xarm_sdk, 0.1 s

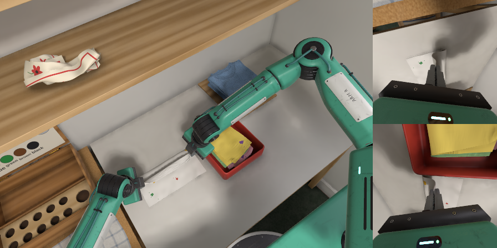R 562 51 69, 25 15 -96, -95 -17 -27, 2. L 558 277 66, 27 -33 -91, 89 -27 36, 2. Base. Camera 134 279 938, 52 -26 -81, -53 -84 -7
right.set_servo_cartesian([562.1, 50.8, 68.6, -164.1, 5.7, -78.1])
right.set_gripper_position(15)
left.set_servo_cartesian([557.5, 277.3, 66.5, 158.2, 12.6, 68.5])
left.set_gripper_position(18)
base.move(0.0, 0.0, 0.0)

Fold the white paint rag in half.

right.set_servo_cartesian([543.4, 51.8, 50.0, -162.1, -1.6, -79.6])
right.set_gripper_position(0)
left.set_servo_cartesian([538.3, 277.4, 47.5, 154.3, 8.0, 65.3])
left.set_gripper_position(0)
